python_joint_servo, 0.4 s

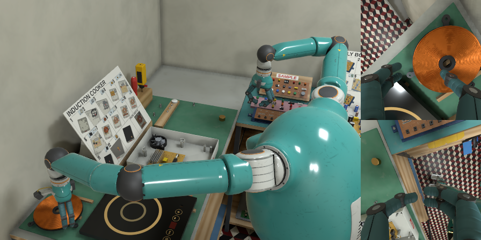R joints 98 96 -73 132 -72 87 47, 333 -289 195, 0 0 -100, -98 -18 0, 10, tips 0 -14 130, 12 13 131, -12 13 130. L joints 77 74 -75 52 -84 78 -25, 532 569 56, 2 8 -100, 94 -34 -1, 78, tips 0 48 146, 12 -47 147, -12 -47 147. Torso joints 470. Base. Camera -298 902 976, 56 -61 -55, -73 -68 1
right.servo_j([1.714, 1.668, -1.272, 2.295, -1.253, 1.517, 0.828])
right.gripper.move(0.010)
right.move_thumb(0.000, -0.014, 0.130)
right.move_index(0.012, 0.013, 0.131)
right.move_middle(-0.012, 0.013, 0.130)
left.servo_j([1.351, 1.297, -1.312, 0.911, -1.467, 1.364, -0.432])
left.gripper.move(0.078)
left.move_thumb(0.000, 0.048, 0.146)
left.move_index(0.012, -0.047, 0.147)
left.move_middle(-0.012, -0.047, 0.147)
torso.move(0.470)
base.move(0.000, 0.000, 0.000)

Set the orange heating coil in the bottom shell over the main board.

right.servo_j([1.713, 1.670, -1.272, 2.294, -1.251, 1.519, 0.827])
right.gripper.move(0.011)
right.move_thumb(0.000, -0.015, 0.130)
right.move_index(0.012, 0.013, 0.130)
right.move_middle(-0.012, 0.012, 0.130)
left.servo_j([1.354, 1.275, -1.312, 0.871, -1.468, 1.364, -0.457])
left.gripper.move(0.079)
left.move_thumb(0.000, 0.049, 0.146)
